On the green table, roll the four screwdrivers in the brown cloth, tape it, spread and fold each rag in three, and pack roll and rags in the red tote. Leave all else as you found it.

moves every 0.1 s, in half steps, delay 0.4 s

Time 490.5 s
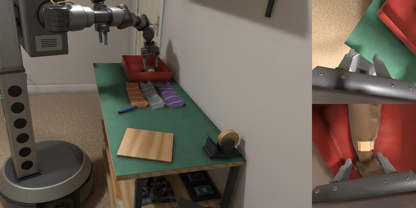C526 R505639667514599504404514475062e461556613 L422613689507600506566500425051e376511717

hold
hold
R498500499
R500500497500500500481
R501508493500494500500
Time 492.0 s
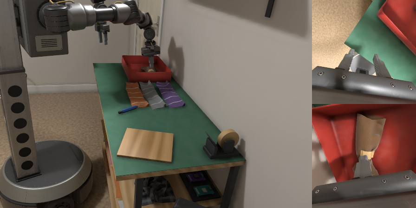C526 R506638659514599503409514461000e471550604 L423613689507600506566500425051e376511717

R498512499
hold
R500502500
hold
hold
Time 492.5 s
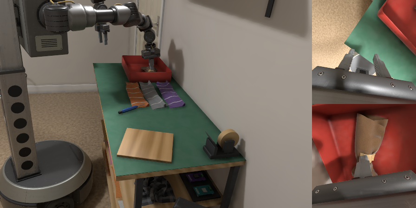C526 R506642659514599503409514460000e471552604 L422613689507600506566500425051e376511717

R500504500
R499508502
R499508502
R499508502
hold
hold
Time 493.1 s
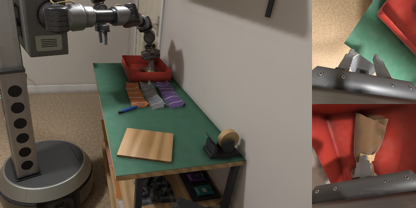C526 R506643659514599503409514460000e471553604 L422613689507600506566500425051e376511717

hold
R500502500
R500506500
R500508500
R501506498
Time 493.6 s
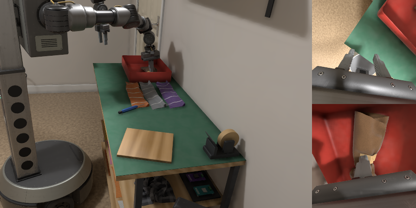C526 R506645659514599503409514460000e470554605 L422613689507600506566500425051e376511717

R501504498
hold
hold
hold
R500502500
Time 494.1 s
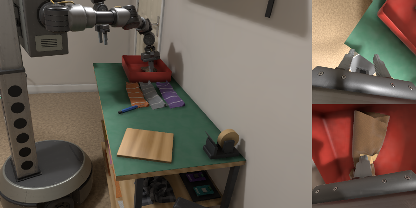C526 R506646659514599503409514460000e470556605 L422613689507600506566500425051e376511717

R500504500
R498506499
R500506500
hold
hold
hold
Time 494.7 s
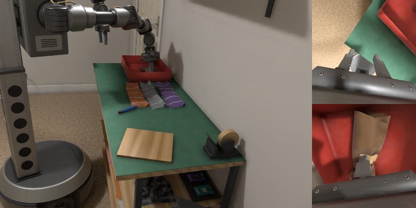C526 R506647659514599503409514460000e470556605 L422613689507600506566500425051e376511717

hold
R498494499
R498484499
R496480499
R490482499
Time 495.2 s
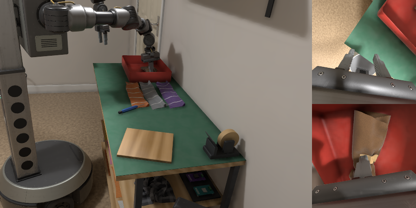C526 R506647659514599503409514460000e470556605 L422613689507600506566500425051e376511717

R484488500
R482492500
R479496500
R479498500
R486498498
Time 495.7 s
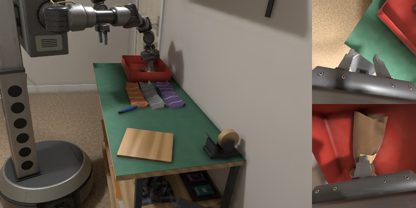C526 R505644659514599503409514460000e471553604 L423613689507600506566500425051e376511717

hold
hold
hold
hold
hold
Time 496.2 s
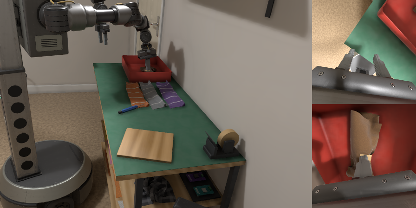C526 R500643659514599503409514460000e473551602 L422613689507600506566500425051e376511717

R500502500
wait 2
R508504499
R518504500
R523502501
R520498501
R514494499
R508492499
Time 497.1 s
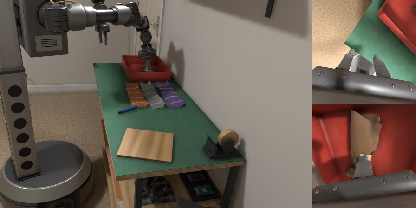C526 R501643659514599503409514460000e472552603 L422613689507600506566500425051e376511717

R506488500
R503488500
R500486500
R498488499
R500492500
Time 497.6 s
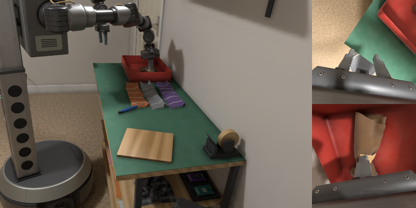C526 R505642659514599503409514460000e471553604 L422613689507600506566500425051e376511717

hold
hold
hold
R501510498499500504500
R501518498498500509500
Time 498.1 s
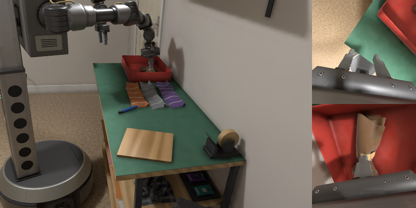C526 R505639659514599503409514460000e472551604 L422613689507600506566500425051e376511717

R500522500498500512500
R500518500498500509500
R500516500498500509500
R500514500
R500514500499500504500
R503514500499500504500
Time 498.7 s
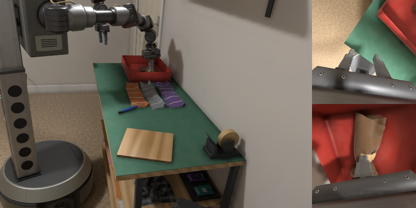C526 R505642659508600502409509460000e469555606 L423613689507600506566500425051e376511717

R500512503498500506500
R500512500498500506500
hold
R500502500
hold
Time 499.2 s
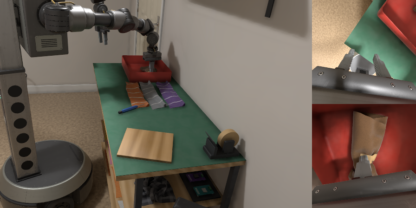C526 R506646659503600501408503460000e463562611 L423613689507600506566500425051e376511717

hold
hold
hold
hold
hold
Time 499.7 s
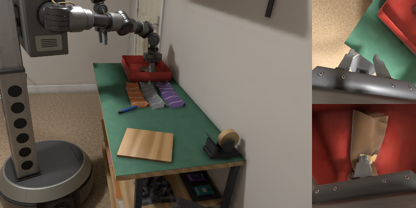C526 R506648659500600500408500460000e461565613 L422613689507600506566500425051e376511717

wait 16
R500504500
R498506499500500500512e506494492
R494506498500500503500
R491504495500500503513
R493504496500500503500
R495504496499500504503
hold
